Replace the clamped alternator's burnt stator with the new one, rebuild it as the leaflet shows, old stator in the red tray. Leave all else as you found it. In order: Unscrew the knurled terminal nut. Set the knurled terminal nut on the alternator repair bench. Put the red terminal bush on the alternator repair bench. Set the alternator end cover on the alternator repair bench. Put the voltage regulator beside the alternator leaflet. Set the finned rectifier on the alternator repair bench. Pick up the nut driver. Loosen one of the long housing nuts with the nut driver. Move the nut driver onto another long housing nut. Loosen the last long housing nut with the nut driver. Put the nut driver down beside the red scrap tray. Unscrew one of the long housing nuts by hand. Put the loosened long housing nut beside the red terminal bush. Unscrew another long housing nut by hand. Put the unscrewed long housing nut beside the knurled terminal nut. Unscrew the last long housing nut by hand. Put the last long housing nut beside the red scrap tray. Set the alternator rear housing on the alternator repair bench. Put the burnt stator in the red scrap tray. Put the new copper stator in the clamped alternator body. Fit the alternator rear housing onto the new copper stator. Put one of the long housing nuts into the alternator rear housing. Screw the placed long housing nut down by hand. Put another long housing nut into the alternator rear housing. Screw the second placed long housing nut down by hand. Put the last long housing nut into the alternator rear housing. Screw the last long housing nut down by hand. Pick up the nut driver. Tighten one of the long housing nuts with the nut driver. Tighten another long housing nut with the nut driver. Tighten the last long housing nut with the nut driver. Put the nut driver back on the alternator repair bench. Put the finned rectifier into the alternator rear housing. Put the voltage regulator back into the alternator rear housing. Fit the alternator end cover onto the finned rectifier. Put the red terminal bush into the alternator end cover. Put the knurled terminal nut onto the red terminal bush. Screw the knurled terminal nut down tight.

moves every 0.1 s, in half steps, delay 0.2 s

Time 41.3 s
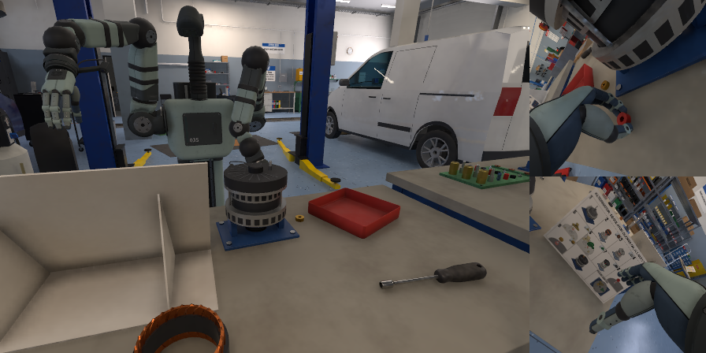C519 R387519405500600500532500405081t513490603i518589604m503590605r489590602e399460492 L502592447500600500425500566021t512479604i520447605m506443605r491464548e491480487

Li500492500r500501504
Lt500502501i500499500m500498501
Lt499498500i500505500m500500501r500501502
Lt499497500
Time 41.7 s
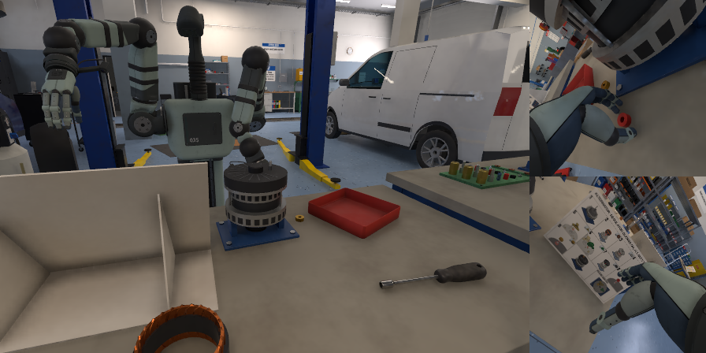C519 R387519405500600500532500405081t513490603i518589604m503590605r489590602e399460492 L503592447500600500425500566041t513487604i520430605m506437605r491465553e491480487

Li500505500
Li500500501m500501500
Lt500492499i500502500m500504499r500500499
Rr500499500 Lt500490499i500503500m500505499r500500497
